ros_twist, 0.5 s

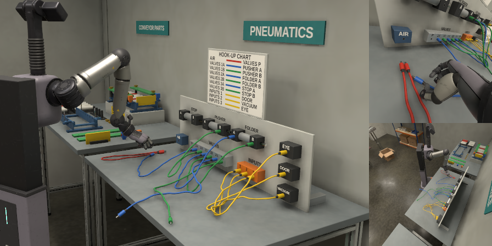R 421 -299 896, 49 2 -87, 4 -100 0, 10, tips 15 23 90, 14 56 92, 5 37 63, -8 34 55. Base. Camera -1214 -1454 1488, 84 49 -23, 50 -87 1

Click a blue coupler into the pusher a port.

twist: {linear: {x: 0.028, y: -0.020, z: -0.031}, angular: {x: -0.01, y: -0.01, z: -0.02}}
gripper: {position: 0.010}
thumb: {thumb_x: 0.000, thumb_y: 0.000, thumb_z: 0.000}
index: {index_x: 0.000, index_y: 0.000, index_z: 0.000}
middle: {middle_x: 0.000, middle_y: 0.000, middle_z: 0.000}
ring: {ring_x: 0.000, ring_y: 0.000, ring_z: 0.000}
cmd_vel: {linear: {x: 0.000, y: 0.000}, angular: {z: 0.000}}
